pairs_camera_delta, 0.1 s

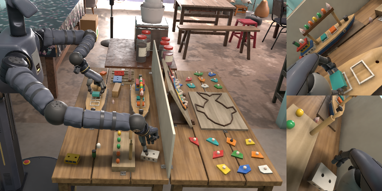R 25 235 1350, 21 89 41, 24 -46 86, 66, tips 15 6 124, 24 87 125, 6 87 125, -10 40 66, -21 39 59. L -269 -18 1682, -6 87 48, -100 -3 -6, 36, tips 15 -21 124, 24 -73 125, 6 -73 125, -10 -43 56, -22 -42 51. Camera 914, 6 -87 -48

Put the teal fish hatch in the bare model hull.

R: position x=+0 y=+6 z=+3 rotation rx=-0.1 ry=+0.1 rz=-0.1 grip=-1 thumb thumb_x=+0 thumb_y=+0 thumb_z=+0 index index_x=+0 index_y=+0 index_z=+0 middle middle_x=+0 middle_y=+0 middle_z=+0 ring ring_x=+0 ring_y=+0 ring_z=+0 little little_x=+0 little_y=+0 little_z=+0 | L: position x=-1 y=+6 z=+4 rotation rx=-0.1 ry=+0.1 rz=+0.0 grip=-15 thumb thumb_x=+3 thumb_y=-23 thumb_z=-6 index index_x=-1 index_y=+12 index_z=-3 middle middle_x=+0 middle_y=+10 middle_z=-3 ring ring_x=+0 ring_y=+0 ring_z=+0 little little_x=+0 little_y=+0 little_z=+0
